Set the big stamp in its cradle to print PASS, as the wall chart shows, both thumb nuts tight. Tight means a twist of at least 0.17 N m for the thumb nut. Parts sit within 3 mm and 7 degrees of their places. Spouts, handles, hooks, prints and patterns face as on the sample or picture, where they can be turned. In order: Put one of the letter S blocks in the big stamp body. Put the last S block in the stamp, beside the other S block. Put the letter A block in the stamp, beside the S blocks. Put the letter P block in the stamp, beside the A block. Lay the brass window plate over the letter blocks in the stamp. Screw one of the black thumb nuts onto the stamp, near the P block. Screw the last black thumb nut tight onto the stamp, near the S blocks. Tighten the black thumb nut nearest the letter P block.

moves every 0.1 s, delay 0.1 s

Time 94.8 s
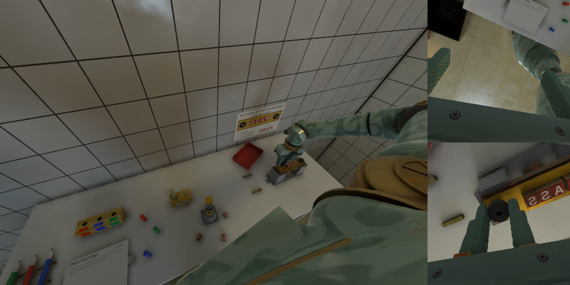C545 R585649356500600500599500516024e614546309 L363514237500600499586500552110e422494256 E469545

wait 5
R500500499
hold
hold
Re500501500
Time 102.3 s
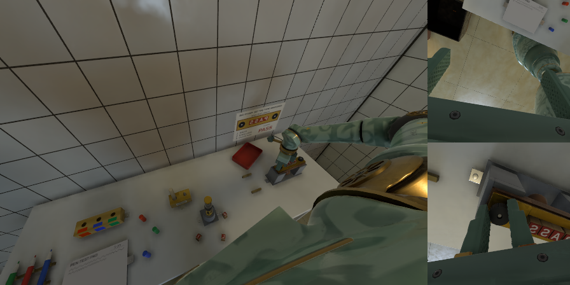C545 R583653354503600500556498583022e613552309 L363514237500600499586500552110e422494257 E469545

R498500501501499503500
R498500501502500503500
R498500501502500503500
hold
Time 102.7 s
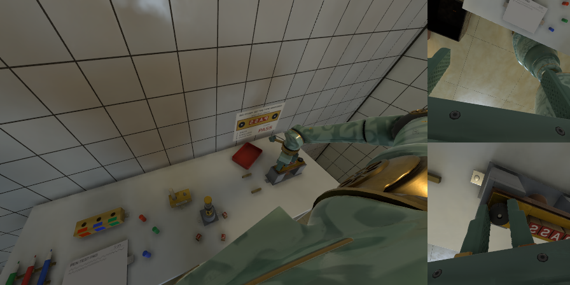C545 R583653354499600501556500583022e614551308 L363514237500600499586500552110e422494257 E469545

R498500501501500502500
R498500501502500503500
hold
R498500501501499502500
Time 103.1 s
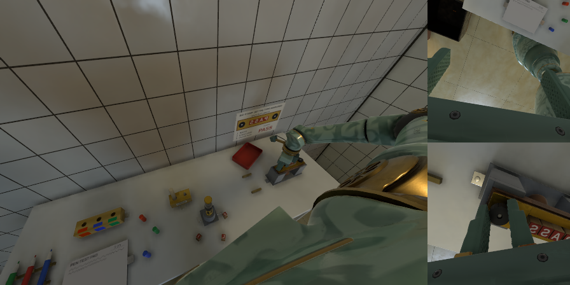C545 R583653354497600502556500583022e614550308 L363514237500600499586500552110e422494257 E469545

hold
hold
R498500501501500502511
hold
R499500500500500501500
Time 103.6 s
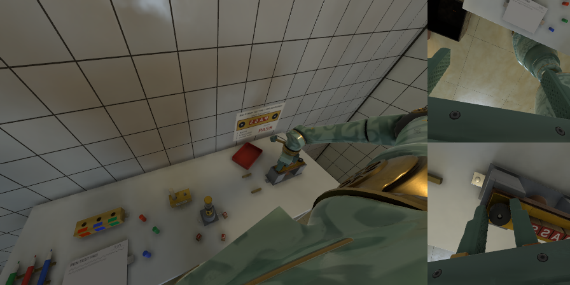C545 R583653354496600502556500583033e614550308 L363514237500600499586500552110e422494256 E469545

R501499498499500499500
R503499497499497498500
R502500498499486498500
R501500499500473499500
